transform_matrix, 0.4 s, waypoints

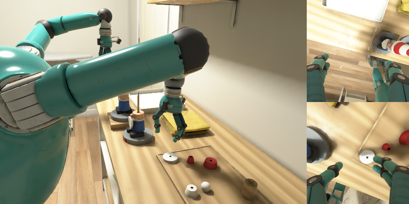R 476 -127 97, -9 -2 -100, 36 -93 -2, 69, tips 0 -44 146, 12 43 146, -12 42 146. L 432 376 262, 0 0 -100, 0 -100 0, 126, tips 0 75 145, 12 -74 147, -12 -74 147. Base. Camera 43 -727 499, 49 80 -35, 86 -51 3
right matrix: 0.930 0.357 -0.091 0.476 0.356 -0.934 -0.017 -0.127 -0.091 -0.016 -0.996 0.097; gripper: 0.069; thumb: 0.000 -0.044 0.146; index: 0.012 0.043 0.146; middle: -0.012 0.042 0.146
left matrix: 1.000 0.002 0.004 0.432 0.002 -1.000 -0.001 0.376 0.004 0.001 -1.000 0.262; gripper: 0.126; thumb: 0.000 0.075 0.145; index: 0.012 -0.074 0.147; middle: -0.012 -0.074 0.147
base: 0.000 0.000 0.000

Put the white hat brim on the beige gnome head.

right matrix: 0.786 0.618 -0.006 0.468 0.618 -0.786 0.008 -0.169 0.000 -0.010 -1.000 0.062; gripper: 0.072; thumb: 0.000 -0.045 0.146; index: 0.012 0.045 0.146; middle: -0.012 0.044 0.146
left matrix: 1.000 0.002 0.004 0.432 0.002 -1.000 0.000 0.376 0.004 0.000 -1.000 0.262
